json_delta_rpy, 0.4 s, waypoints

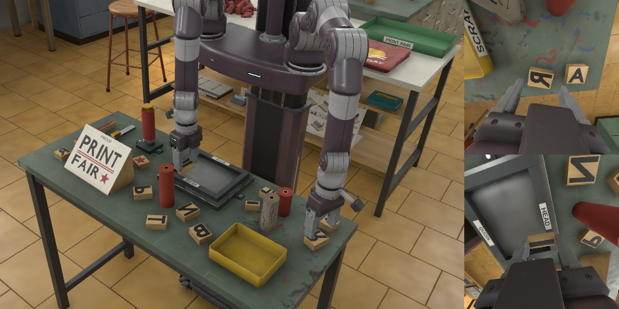R 363 -21 84, 0 -1 -100, 100 -9 0, 55. L 333 439 61, 0 1 -100, -95 32 0, 74. Base. Camera 1273 764 937, -69 -46 -56, -59 81 5

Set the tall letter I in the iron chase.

{"right": {"position": {"x": -21.4, "y": 41.5, "z": 0.0}, "rotation": {"roll": 0.4, "pitch": 0.2, "yaw": 4.9}, "grip": 0.48}, "left": {"position": {"x": 0.2, "y": -0.3, "z": 0.1}}, "base": {"forward": 0.1, "left": -0.1, "turn_left": 0.0}}
